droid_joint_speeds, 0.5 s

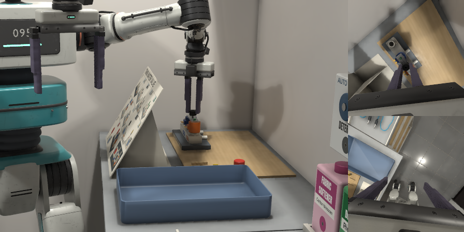R joints 116 6 -91 76 115 -97 72, 440 23 332, 0 0 -100, 0 -100 0, 128. L joints 109 39 91 114 81 72 160, 24 608 132, -1 0 -100, 75 66 0, 23. Torso joints 382. Base. Camera 1617 -382 566, -84 48 -24, 49 87 2

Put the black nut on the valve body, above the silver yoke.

[0.00, 0.00, 0.00, 0.00, 0.00, 0.00, 0.00, 0.00, -0.01, 0.02, 0.04, -0.01, 0.02, -0.02, -0.01, 0.99, 0.000, 0.000, 0.000, 0.000]
